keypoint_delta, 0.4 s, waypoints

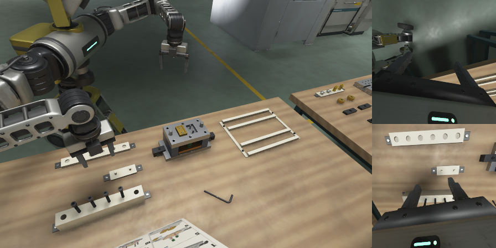R -222 493 339, -4 100 8, 83 -1 56, 68. L -23 470 855, 0 100 0, 99 0 -15, 106. Base. Camera 627, 5 70 71, 100 -8 0

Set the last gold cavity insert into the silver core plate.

R426511408491498542517499481 L500500500500500500500500500 B500500500
